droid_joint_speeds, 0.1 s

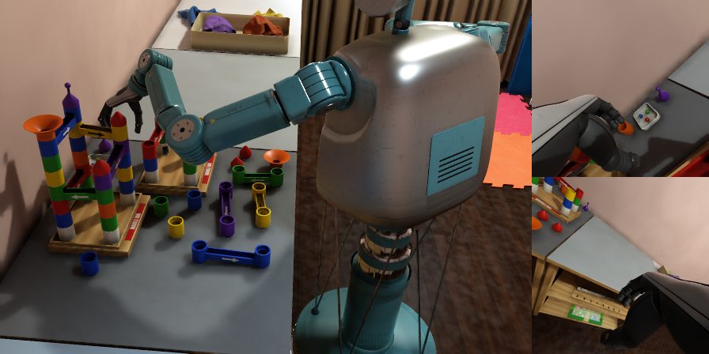R joints 69 73 -69 127 62 -55 28, 460 -251 899, 0 0 -100, 87 50 0, 57, tips 15 11 124, 21 82 126, 4 83 126. L joints 50 52 -25 88 26 -93 60, 560 509 898, -3 1 -100, -59 -81 1, 57, tips 15 -11 124, 21 -83 125, 4 -83 125. Torso joints 256. Base. Camera -737 957 1663, 67 -48 -57, -56 -83 4

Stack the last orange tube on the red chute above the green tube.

[0.00, 0.00, 0.00, 0.00, 0.00, 0.00, 0.00, 0.40, 0.000, 0.000, 0.000, 0.000, 0.000, 0.000, 0.000, 0.000, 0.000, 0.09, -0.12, 0.02, -0.82, -0.20, 0.50, 0.00, 0.40, 0.000, 0.000, 0.000, 0.000, 0.000, 0.000, 0.000, 0.000, 0.000, 0.000, 0.000, 0.000, 0.00]
